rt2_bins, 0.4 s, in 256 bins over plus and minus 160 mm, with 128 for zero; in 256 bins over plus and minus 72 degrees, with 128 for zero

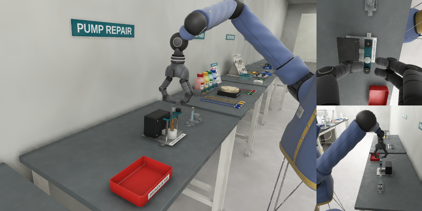R 711 33 1003, 0 0 -100, -92 39 0, 27, tips 0 -26 158, 15 24 160, -15 24 160. Camera 622 958 1289, 17 -94 -31, -98 -19 4

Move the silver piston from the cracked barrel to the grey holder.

0 133 126 113 128 128 128 208 128 128 128 128 128 128 128 128 128
